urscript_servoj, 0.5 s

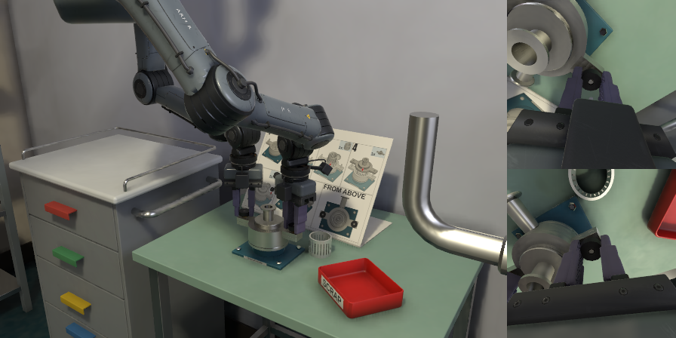R joints 30 18 -62 72 -66 -51 -97, 389 -91 98, 0 0 -100, 56 -83 0, 27. L joints -5 6 -45 90 -7 -82 -48, 272 6 100, 0 0 -100, -99 16 0, 27. Torso joints 688. Base. Camera 218 -1106 593, 7 94 -32, 100 -8 -1
servoj([0.5274, 0.3165, -1.0802, 1.2540, -1.1491, -0.8941, -1.6943]) # right
rq_move(182) # right
servoj([-0.0951, 0.1120, -0.7802, 1.5771, -0.1156, -1.4314, -0.8355]) # left
rq_move(182) # left
set_torso([0.688])
set_base([0.000, 0.000, 0.0000])

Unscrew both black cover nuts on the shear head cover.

servoj([0.6658, 0.3432, -1.3219, 1.2632, -1.1172, -0.7392, -2.3673]) # right
rq_move(141) # right
servoj([-0.1346, 0.0630, -0.8047, 1.5687, 0.3394, -1.4194, -0.4383]) # left
rq_move(142) # left
set_base([0.000, 0.000, -0.0001])
